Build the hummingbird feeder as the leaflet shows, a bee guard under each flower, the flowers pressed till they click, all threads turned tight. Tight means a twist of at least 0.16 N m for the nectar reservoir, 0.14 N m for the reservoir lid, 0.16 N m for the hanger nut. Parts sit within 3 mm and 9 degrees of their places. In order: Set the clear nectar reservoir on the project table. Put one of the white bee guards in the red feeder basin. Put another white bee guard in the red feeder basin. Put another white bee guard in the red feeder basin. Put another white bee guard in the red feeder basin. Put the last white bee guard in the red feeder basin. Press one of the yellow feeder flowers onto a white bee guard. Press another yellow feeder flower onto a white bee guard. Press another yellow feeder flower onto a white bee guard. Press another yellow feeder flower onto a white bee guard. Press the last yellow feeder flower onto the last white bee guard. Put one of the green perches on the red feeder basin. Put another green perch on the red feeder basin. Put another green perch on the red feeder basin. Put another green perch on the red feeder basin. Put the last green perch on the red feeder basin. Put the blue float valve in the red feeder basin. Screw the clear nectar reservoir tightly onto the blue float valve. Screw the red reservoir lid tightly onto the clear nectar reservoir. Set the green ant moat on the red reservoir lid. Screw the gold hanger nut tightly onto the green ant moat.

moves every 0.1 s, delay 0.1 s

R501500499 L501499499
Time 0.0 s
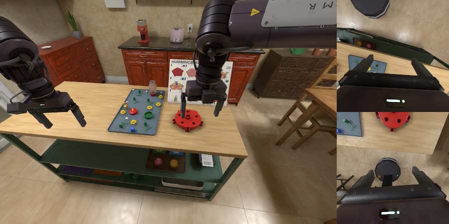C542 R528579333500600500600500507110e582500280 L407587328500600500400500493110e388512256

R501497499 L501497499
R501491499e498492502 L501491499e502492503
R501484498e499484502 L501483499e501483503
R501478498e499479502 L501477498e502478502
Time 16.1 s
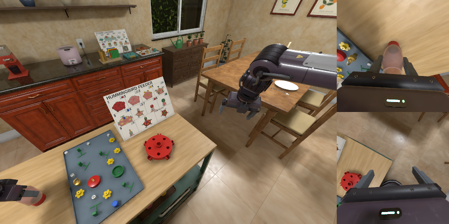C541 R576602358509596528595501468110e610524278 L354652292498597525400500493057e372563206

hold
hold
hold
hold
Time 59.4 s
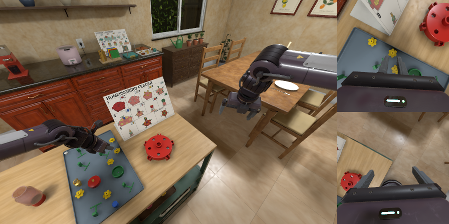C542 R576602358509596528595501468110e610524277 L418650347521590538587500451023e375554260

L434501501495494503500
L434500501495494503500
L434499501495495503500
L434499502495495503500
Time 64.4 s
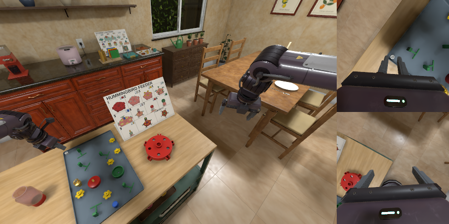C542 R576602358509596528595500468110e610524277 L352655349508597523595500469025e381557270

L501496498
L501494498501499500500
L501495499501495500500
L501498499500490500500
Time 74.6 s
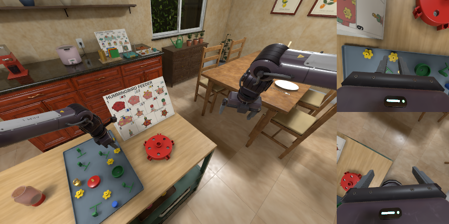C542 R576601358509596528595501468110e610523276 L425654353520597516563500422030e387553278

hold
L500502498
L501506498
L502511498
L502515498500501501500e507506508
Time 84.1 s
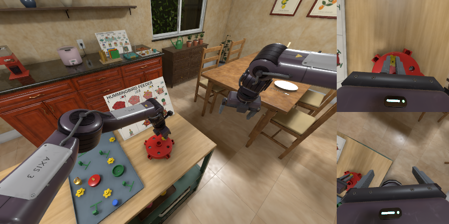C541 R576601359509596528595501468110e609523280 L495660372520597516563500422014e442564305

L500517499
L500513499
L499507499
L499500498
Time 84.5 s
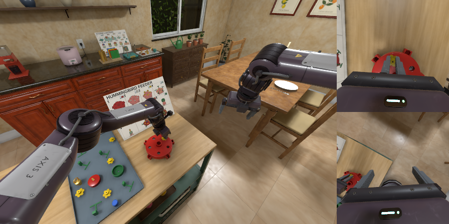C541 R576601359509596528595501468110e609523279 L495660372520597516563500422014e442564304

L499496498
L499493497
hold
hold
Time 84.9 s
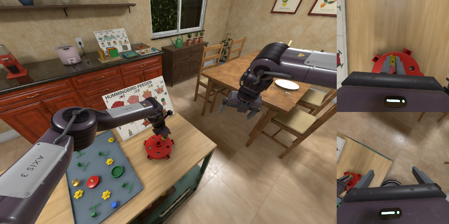C542 R576601357509596528595501468110e609523276 L494658369519597516563500422014e439562302

hold
hold
hold
L499500499
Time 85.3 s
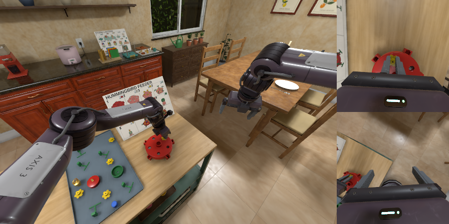C542 R576601357509596528595501468110e609523276 L494658370520597516563500422014e439562302

L499501498
L499502498
L499502498500500499511
L498501498
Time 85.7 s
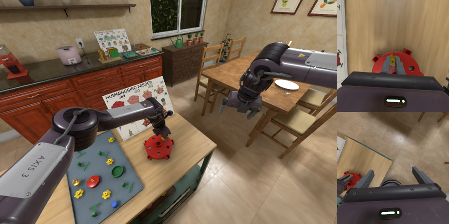C542 R576601357509596528595501468110e609523276 L494659370519597516563500422014e439562302

hold
hold
L499499498500500500500
hold
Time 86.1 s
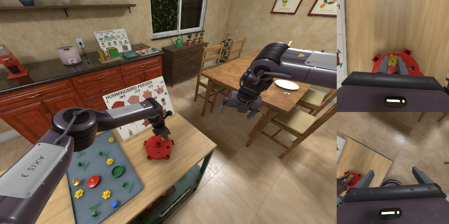C542 R576601357509596528595501468110e609523276 L494659370520597516563500422025e439562302

hold
hold
hold
L499492498
L498484498
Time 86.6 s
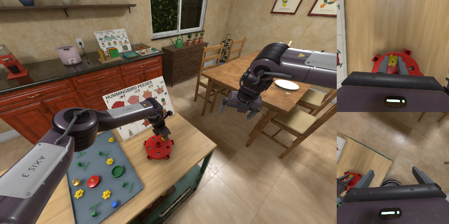C542 R576601357509596528595501468110e609523276 L494659370520597515563500422025e439562302

L493478496500500501500
L485478492500500501505e485484500
L473486486499500502500e477485499
L460495481497500503500
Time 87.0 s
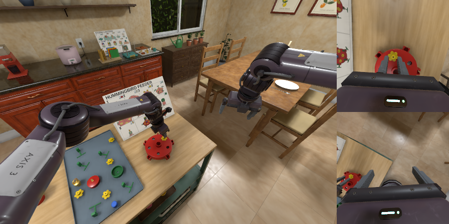C542 R576601357509596528595501468110e609523276 L491651368519597515563500422025e434557302

L451500476497501503500
L445500474497501504500
L443500472496500504500
L445499473496500504500
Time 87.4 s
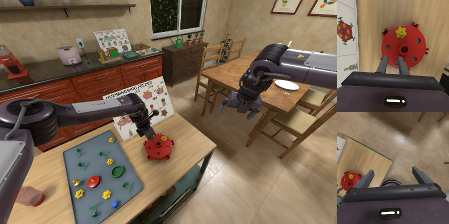C542 R576601357509596528595501468110e609523276 L471651359513598512562501422030e417552298

L444500473496501504500
L444500473496501504500
L444500473496500505500
L445500473497500505500
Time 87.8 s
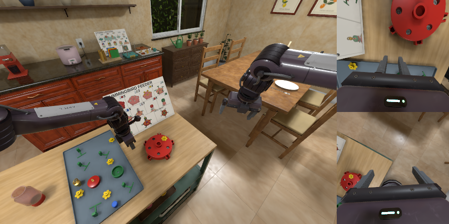C542 R576601358509596528595501468110e609523276 L446651347508600506562500421030e400549289

L450501476497500504500e479494481
L458503479497500503500
L470505485498500502500
L482508491499500502500
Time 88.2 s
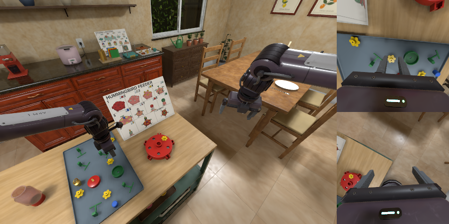C542 R576601358509596528595501468110e610523277 L425651337502600501562500421030e389547280

L492508496
L498505499
hold
hold
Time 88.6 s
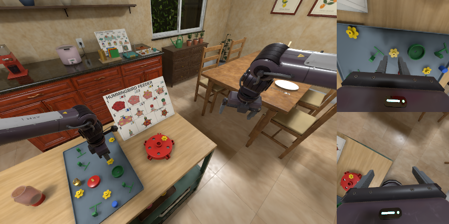C542 R576601358509596528595501468110e610523276 L420655335500600500562500421030e388548278

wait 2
L500500499
L501500499
hold
L501499499
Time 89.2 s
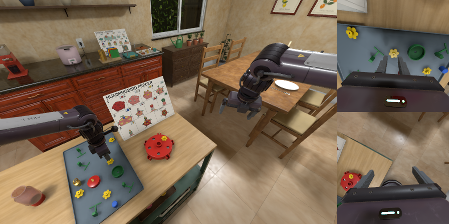C542 R576601358509596528595501468110e610523276 L420655335500600500562500421030e388548278

hold
hold
L500502498
L500505498
L500511497
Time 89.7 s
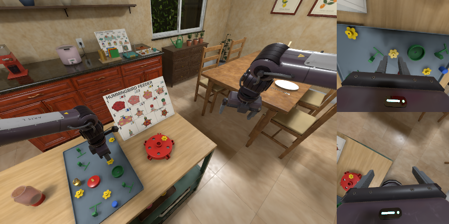C542 R576601358509596528595501468110e610523277 L420655335500600500562500421030e388548279

L501515497
L501517498
L500516499499500500480
L500512499
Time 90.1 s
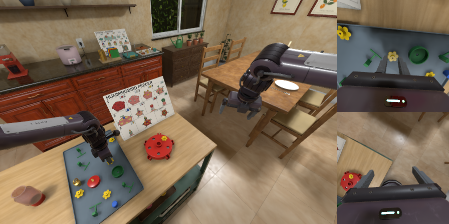C542 R576601358509596528595501468110e610523276 L420662334500600500562500421030e389551280

L500507499
hold
L500500498
hold
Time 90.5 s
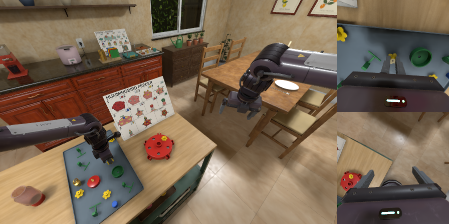C542 R576601358509596528595501468110e610523276 L420665335500600499562500421014e390553281

L500500499501500500495
hold
hold
L500492499
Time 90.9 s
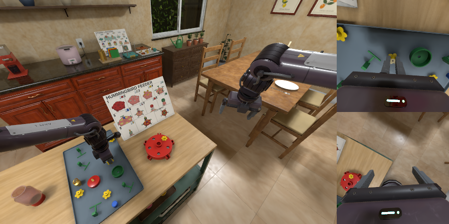C542 R576601358509596528595501468110e610523277 L420665335500600500562500421014e389553281

L501483499
L506471501
L514463502
L527469505499500500500
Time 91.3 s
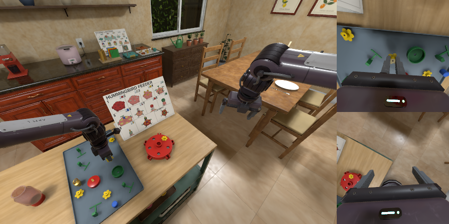C542 R576601358509596528595500468110e610523276 L422656335500600501562501421014e389550279

L540482508e523491521
L550492512
L557497514
L559500512
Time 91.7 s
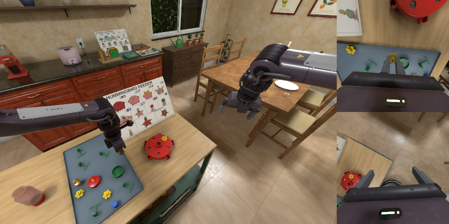C542 R576601358509596528595501468110e609523277 L441649340500600499562500421014e397546287

L558499512
L558499512
L558499512
L558499513
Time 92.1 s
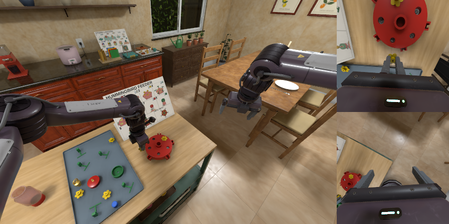C542 R576601357509596528595501468110e609523276 L467649345500600499562499421014e416549298

L557499513
L551500511
L543502509
L530505506
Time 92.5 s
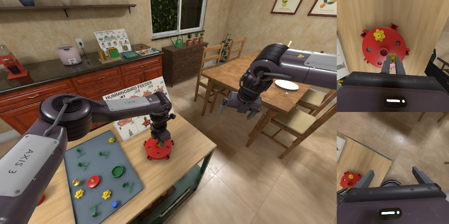C542 R576602357509596528595501468110e609523276 L491650351500600499562499421014e439552303

L517507503
L506507501
L500505499
hold
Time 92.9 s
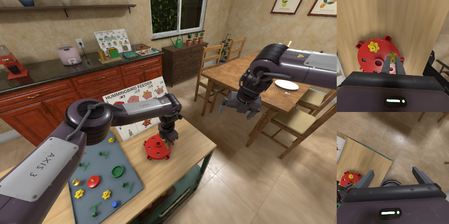C542 R576601357509596528595501468110e609523276 L499653353500600499562500421014e451556302

L499500498
hold
hold
hold
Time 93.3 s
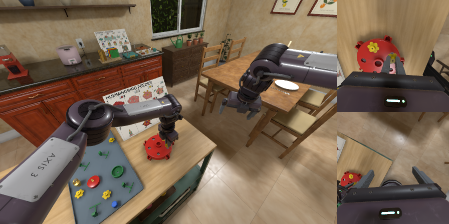C542 R576601357509596528595501468110e609523276 L499653353500600500562500421014e451556302

hold
L497499498
hold
L498499498
hold
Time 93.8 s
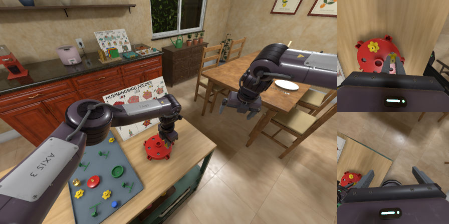C542 R576601357509596528595501468110e609523276 L498653353500600500562500421014e450556302

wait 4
L499501499
L499503499
L499507499501500500500
L500511500
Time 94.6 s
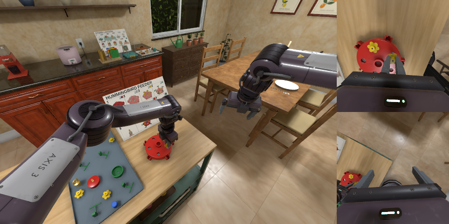C542 R576601357509596528595501468110e609523276 L498654353500600500562500421014e451557302

L500512499
L499512498
L498512499
L499513499
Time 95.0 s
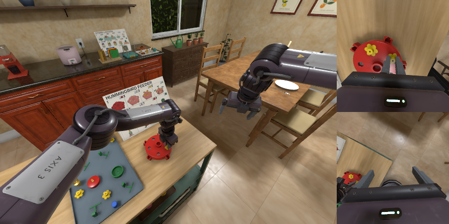C542 R576601357509596528595501468110e609523276 L499660353500600500562500421014e452560302

L499515498
L499519498
L498520498
hold
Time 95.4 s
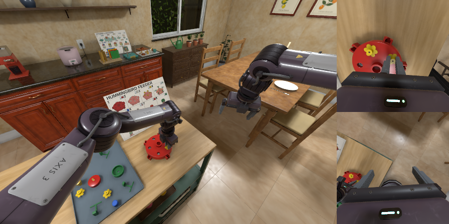C541 R576601359509596528595501468110e609523279 L499661356500600501562501421014e455562304

L498521498
L498520498
L498518498
L498514498
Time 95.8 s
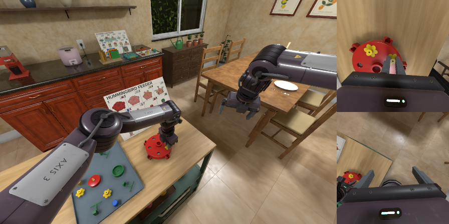C541 R576602359509596528595501468110e608523280 L499661356500600501562501421014e455562304

L498507498
L498500498
L498496498
L499493498
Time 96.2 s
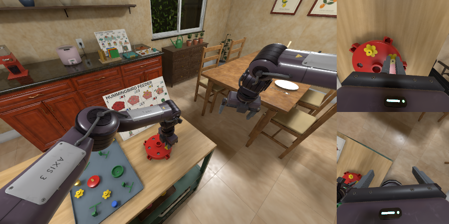C542 R576602358509596528595501468110e608523277 L498660354500600500562500421014e453561302

hold
hold
hold
hold
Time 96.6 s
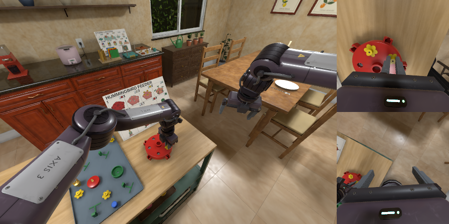C542 R576601357509596528595501468110e609523276 L499659353501600500562500421014e452560302

hold
L498498498
hold
hold
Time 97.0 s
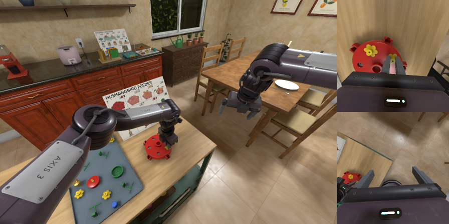C542 R576601357509596528595501468110e609523276 L499659353501600500562500421014e452560302

hold
L498499498
L498500499
L499501499
L499501498500500501511
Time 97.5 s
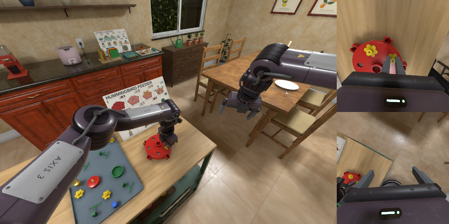C542 R576601357509596528595501468110e609523276 L499660354501600500562500421014e452560302

hold
hold
hold
hold
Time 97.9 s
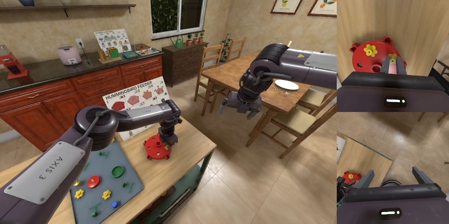C542 R576601357509596528595501468110e609523276 L499660354500600500562500421024e453561302

hold
hold
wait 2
L499492497
L498484497
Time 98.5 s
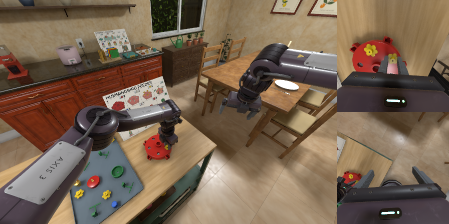C542 R576601357509596528595501468110e609523276 L499660354500600500562500421025e453561302

L493478494
L486478488500499500505
L474486478500498499500
Re498500503 L463495468500497500500e449490498
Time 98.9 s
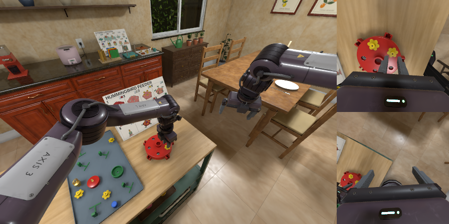C542 R576601357509596528595501468110e609523276 L496652351500600500562500422025e446555303

L454499461500497500500e442491493
L449500457500496500500
L448500455499496500500
L449500454499496500500
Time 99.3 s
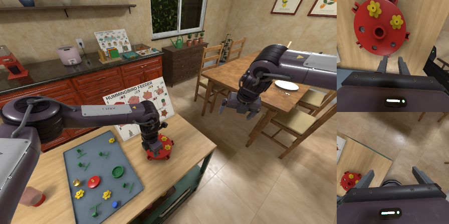C542 R576602357509596528595501468110e609523276 L477652336500600501566501425030e419552299

L449500454500496500500
L448500455499496500500
L447500455499496500500
L448500456500496500500
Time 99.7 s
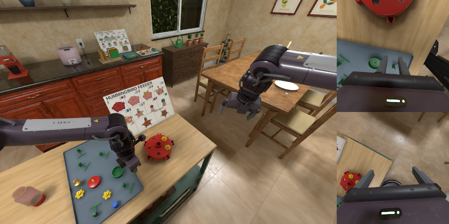C542 R576602358509596528595501468110e609524277 L454652316500600501571500429030e394551285

L454501459500496500500e463500452
L461503465499497500500e472499457
L472506476499498500500e482504468
L483509486
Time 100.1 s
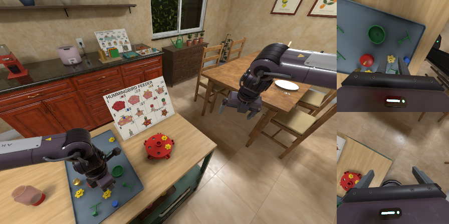C542 R576601358509596528595501468110e610523277 L434652299501600501575500434030e377550264

L492508493
L499504498
L500502499
hold
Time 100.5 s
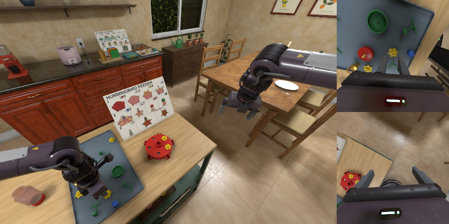C542 R576601358509596528595501468110e609523277 L429655295501600500575500434030e374552258

hold
hold
hold
L501500500
L502500501
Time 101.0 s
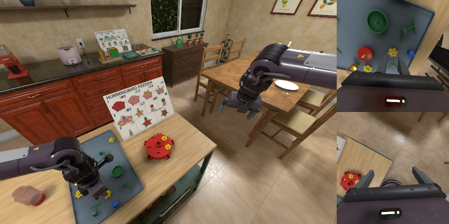C542 R576601358509596528595501468110e610523277 L429655295500600500575500434030e374552258

hold
hold
hold
L500502499500499500500
L500505499
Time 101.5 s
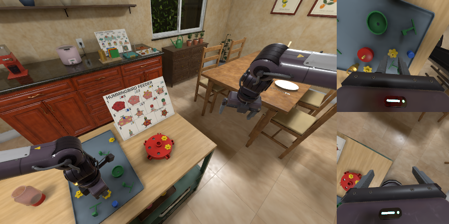C542 R576601358509596528595501468110e609523277 L430655296500600500575500434030e374552259

L500511499
L500515499500500501500
L500517499
L500516499500500500480
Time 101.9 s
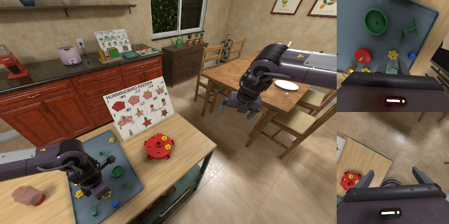C542 R576601358509596528595501468110e609523277 L430660296500600500576500435030e375554261

L500511499
L500507500
hold
L500501499
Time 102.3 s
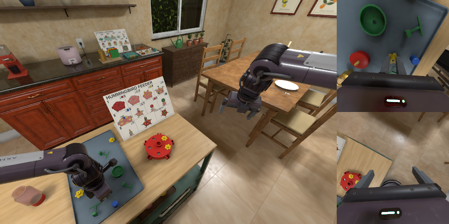C542 R576601358509596528595501468110e610523277 L430665296500600500576500435014e376556263

hold
L500501499500500500496
L500501499500500500504
hold
L500500499
L500493499
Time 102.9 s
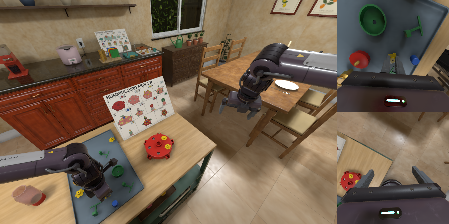C542 R576601358509596528595501468110e609523277 L430665296500600500576500435013e376556263

L501484500
L504471505500503500500
L508463511500507500500
L516470524500513500500
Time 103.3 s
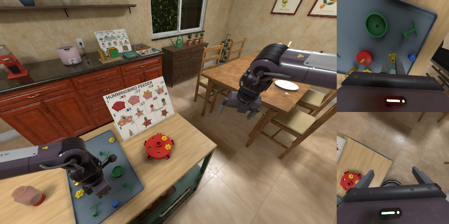C542 R576601358509596528595500468110e610523277 L431656298500600500574500432013e376553262

L524482536500519500500
L531492546500523500500
L534497552500526500500
L535499554500528500500
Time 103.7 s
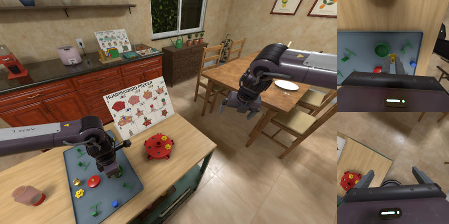C542 R576601358509596528595500468110e609523277 L442649315500600500550500413013e385549275

L535499553501528500500
L535499553501528500500e553496536
L534499553501528500500
L534498553501528500500
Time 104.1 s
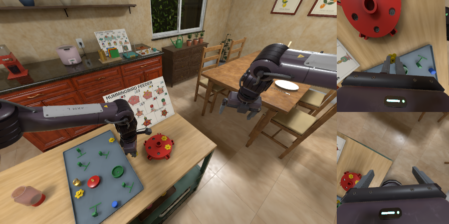C542 R576601358509596528595501468110e609523276 L458649339499600499508499400013e406548293

L533500552501527500500
L530501548501525500500
L525502541501521500500
L517504528501515499500
